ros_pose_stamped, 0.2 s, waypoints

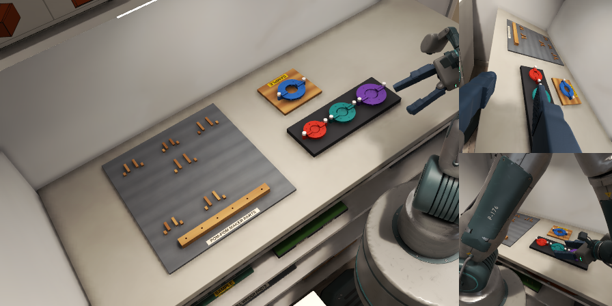R 332 -226 182, 49 73 -48, 87 -43 23, 63. Base. Camera -142 602 1074, 54 -31 -78, -60 -79 -11
pose: {position: {x: 0.3317, y: -0.2264, z: 0.1816}, orientation: {x: -0.698, y: -0.503, z: -0.477, w: 0.180}}
gripper: {position: 0.0629}
base: {forward: 0.0000, left: 0.0000, turn_left: 0.000}

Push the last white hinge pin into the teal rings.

pose: {position: {x: 0.3252, y: -0.2278, z: 0.1763}, orientation: {x: -0.697, y: -0.504, z: -0.477, w: 0.182}}
base: {forward: -0.0001, left: 0.0000, turn_left: 0.000}
